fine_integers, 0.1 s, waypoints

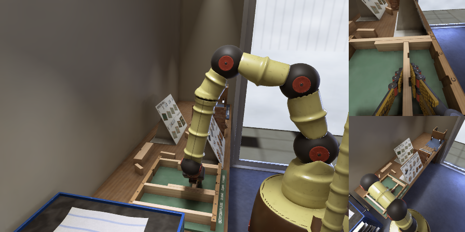R 491 -129 848, 19 -72 -67, -97 -25 0, 18. Base. Camera 103 880 1506, 44 -85 -30, -89 -46 2
49150,-12877,84844,19670,-15215,8851,1806,0,0,0

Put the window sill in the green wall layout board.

49241,-12842,84755,19692,-15229,8834,3023,-4,18,0
